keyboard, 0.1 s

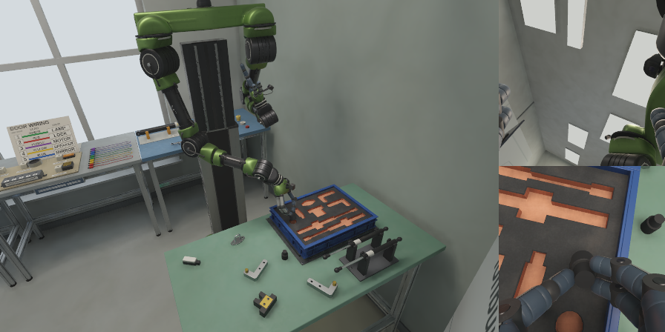R 134 813 942, 29 85 -44, -74 -10 -67, 13, tips 0 -15 145, 12 16 146, -12 15 146. L -17 257 1184, -23 -85 -48, -38 -37 85, 126, tips 0 75 145, 12 -74 147, -12 -74 147. Base. Camera 930, -3 51 86, 100 7 0

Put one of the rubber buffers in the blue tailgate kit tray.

R> s1 i3 e2 j2 x13
